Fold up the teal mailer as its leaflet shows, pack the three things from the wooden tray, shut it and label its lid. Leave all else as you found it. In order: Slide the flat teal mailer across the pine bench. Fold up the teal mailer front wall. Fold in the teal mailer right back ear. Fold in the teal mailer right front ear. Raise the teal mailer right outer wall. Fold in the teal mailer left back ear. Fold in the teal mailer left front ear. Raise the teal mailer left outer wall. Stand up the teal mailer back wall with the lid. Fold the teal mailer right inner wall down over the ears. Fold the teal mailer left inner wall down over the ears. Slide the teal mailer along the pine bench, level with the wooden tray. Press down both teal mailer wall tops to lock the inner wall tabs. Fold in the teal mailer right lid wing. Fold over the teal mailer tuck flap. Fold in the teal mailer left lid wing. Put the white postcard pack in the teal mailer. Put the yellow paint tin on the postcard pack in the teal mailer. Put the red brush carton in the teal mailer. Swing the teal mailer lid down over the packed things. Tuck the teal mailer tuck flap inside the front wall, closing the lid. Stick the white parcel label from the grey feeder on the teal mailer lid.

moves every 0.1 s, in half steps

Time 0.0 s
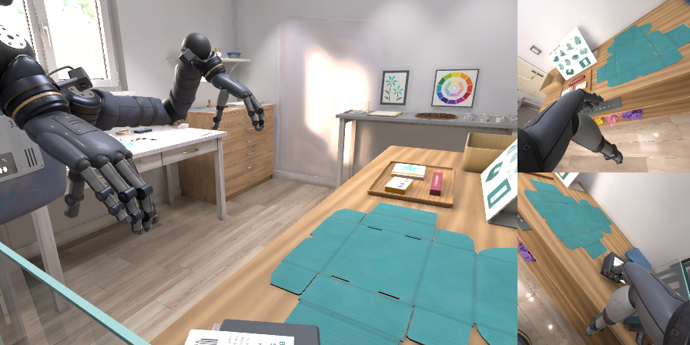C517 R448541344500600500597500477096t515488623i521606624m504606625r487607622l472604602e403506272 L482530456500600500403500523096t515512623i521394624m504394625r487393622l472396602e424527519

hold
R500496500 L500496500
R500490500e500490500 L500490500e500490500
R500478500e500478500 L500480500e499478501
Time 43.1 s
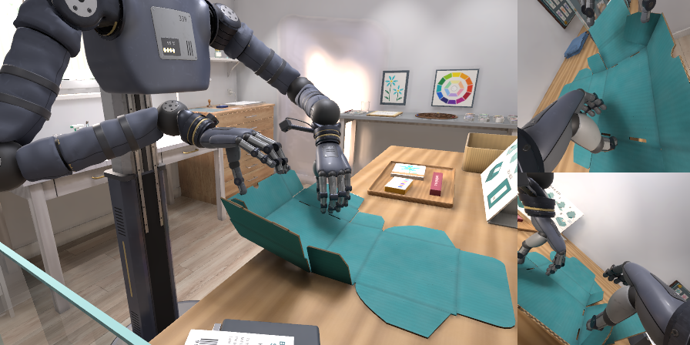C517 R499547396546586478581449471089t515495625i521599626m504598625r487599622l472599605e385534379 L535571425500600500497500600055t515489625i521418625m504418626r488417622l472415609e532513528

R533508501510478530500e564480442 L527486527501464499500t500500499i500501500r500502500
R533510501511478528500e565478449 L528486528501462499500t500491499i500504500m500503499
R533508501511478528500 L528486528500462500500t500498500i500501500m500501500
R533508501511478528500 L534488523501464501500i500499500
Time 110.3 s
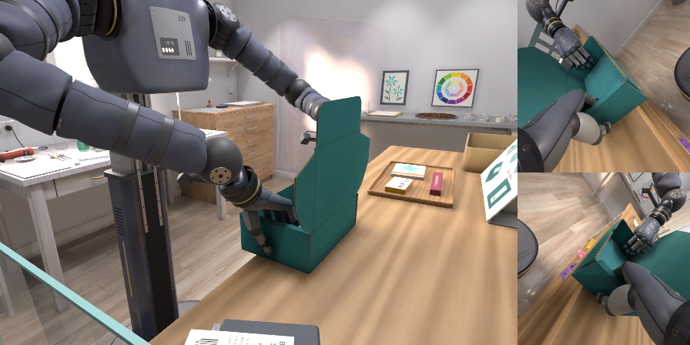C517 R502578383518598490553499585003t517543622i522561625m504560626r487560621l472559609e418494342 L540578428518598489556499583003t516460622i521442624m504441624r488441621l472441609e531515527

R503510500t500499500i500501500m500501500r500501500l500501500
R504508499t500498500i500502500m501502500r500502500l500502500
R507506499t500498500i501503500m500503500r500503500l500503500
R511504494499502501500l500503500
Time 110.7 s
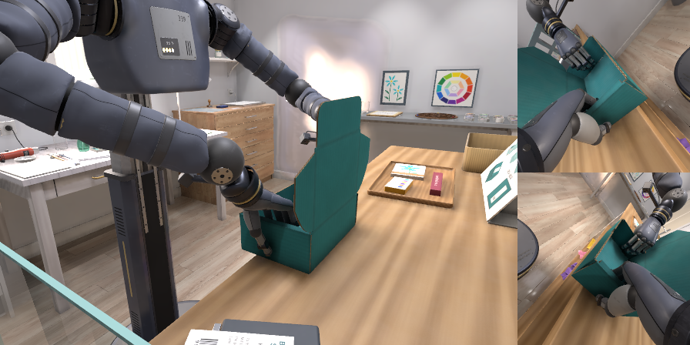C517 R502578384517598490553500585010t516539622i522564625m504563626r487562621l472561609e418494342 L540578428517598489557499582003t516460622i521442624m504441624r488441621l472441609e531515527

R516502490499504501500r500501500 Lt503471485m501510494l500502499
R518504487500506500500t500501499r500499500
R521504487500506500500
R521504487500506500500m501499499
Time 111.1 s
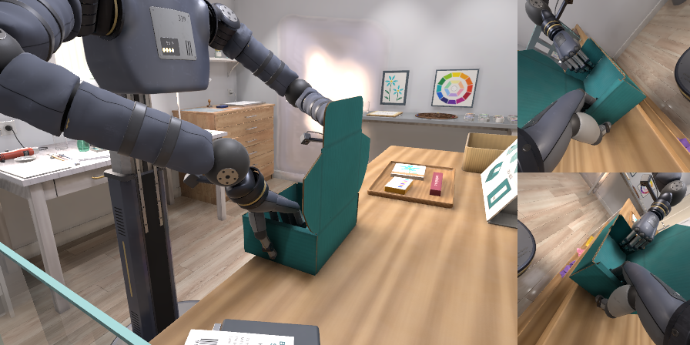C517 R505578382517598489556500583012t517538622i522565625m504564626r487563621l472563609e420495342 L541578428517598489556499583003t516460622i521442624m504442623r488441621l472442609e531515527

R520502489500506500500t500502499i499498499
R513502493i499496500r500498499 Lt503472486i499517493m501511495
Rt500503499e504494499
Rt499497501i499502500m499499499r500501500l501500500
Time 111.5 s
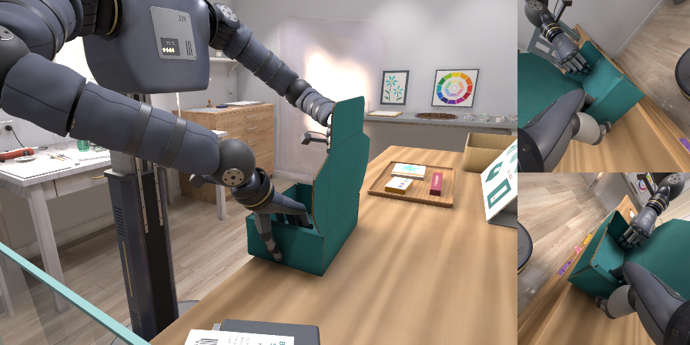C517 R507578380516598488558500582011t517537622i521562625m505563625r487563621l472563609e421495343 L541578428518598489556500583003t516459622i521441624m504442623r488442621l472442608e531515527

Rt499501500i500501499m499498499
R504504496i500500499 L504516501t502473487r500504498
R520504489t500504499m500498499 L521514493
R540502477t500505499i500498500m500497500 L542514480
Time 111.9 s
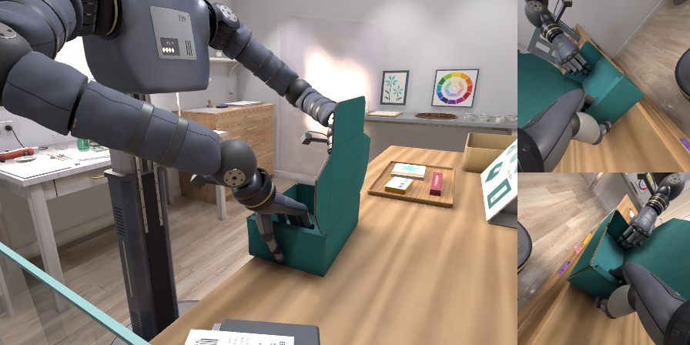C517 R509578380517598488558500582012t516536623i521562624m504563625r487564621l473564609e423495343 L542578427517598489556499583003t517459622i521441624m505442623r488442621l472442608e531515525

R559502469500498500500m500497499r500499500 L565514469501498501500
R572502465500496500500i500498500 L581514462
R576504463t500503499 L586514459500498500500
R574502463500498500500t500501500i499500500m500498500 L583514462
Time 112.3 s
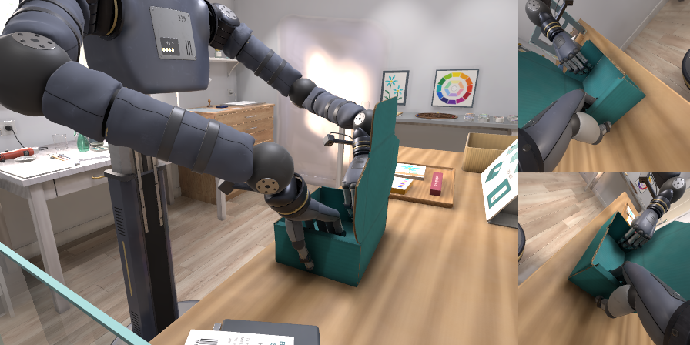C517 R523578372517598488556500583010t516537623i521561624m504562625r487563621l473563609e433498348 L557578419517598489556500583003t517459622i522441624m505442623r488442621l472442608e534514512

R562502469500498500500t500499500i500501500e557506528 L572514468
R550504476t500498500m500499500r500501500l500501500 L558514473t501474487m500512494l501501500
R528502486t500498501 L534514486
Ri500501501
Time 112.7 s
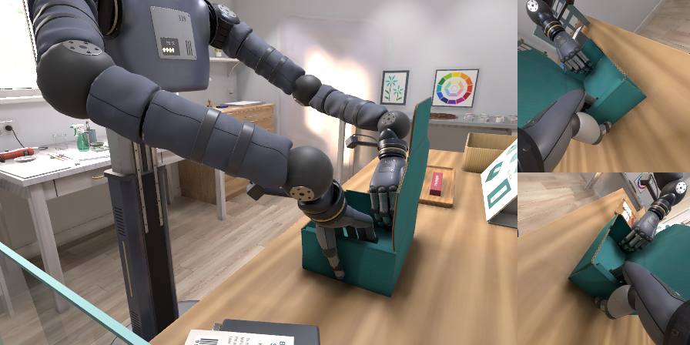C517 R533578367517598489555500583013t516534623i521562624m504562625r487564621l473564609e442500353 L568578413517598489556500583003t516460622i522442624m504442623r488442621l473442609e534511499

L504514504500496500500
Rt499500500
Rt499499500r500501500
hold
Rt500497500m501501500r500499501l499501500
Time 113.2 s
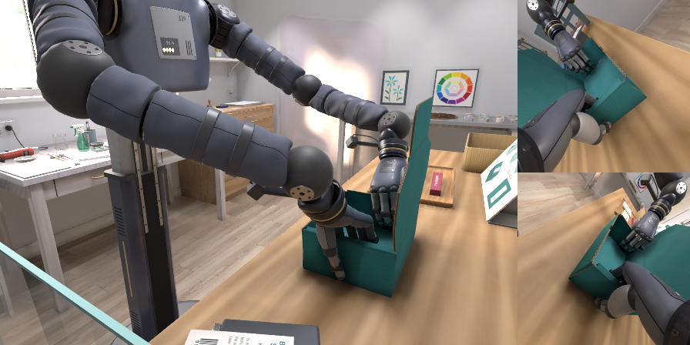C517 R533578367517598489556500583015t515533624i521563625m503562625r487565621l473564609e442500353 L568578413517598489555500583003t516460622i522442624m504442623r488441621l473442609e534511500

hold
R500504497r500499500
Rl500501500 Lt501474488m501512493r501505498
Ri500499500
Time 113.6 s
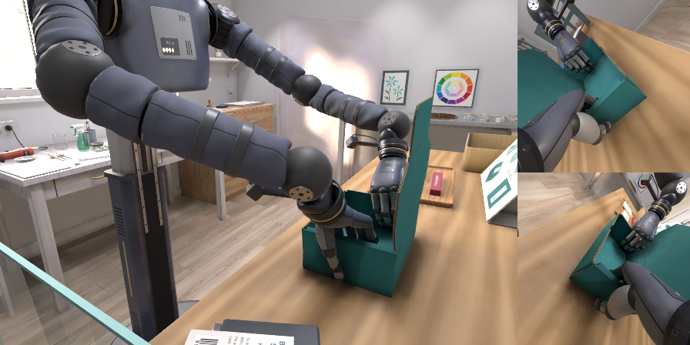C517 R532578367517598489556500583018t515531624i521564626m504564625r487564622l472565609e442500353 L568578413517598489555500583003t516460622i522442624m504442623r488441621l473442609e534511500

L503502500500500500500
hold
hold
Rm499499500
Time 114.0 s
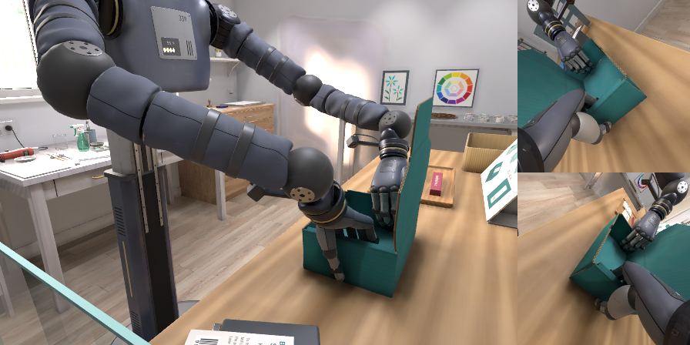C517 R533579367517598489556500583018t515531624i521564626m504564625r487564621l472566609e442500353 L568577413517598490556499583003t516460622i522442624m505442623r488442621l473442609e534511500

R500500500
hold
Ri500498499 L501506501
R501498501500498500500 L501508504497496500500
Rm500498499
